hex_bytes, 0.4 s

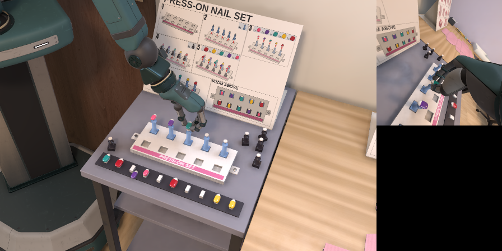R 20 751 736, 2 100 4, 92 0 -39, 10, tips 16 34 125, 24 57 126, 7 60 125. Base. Camera 828, 2 72 70, 100 -2 0

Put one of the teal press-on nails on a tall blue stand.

8077F38517FB8AF8EBFFF800800800800800800800800800800800800
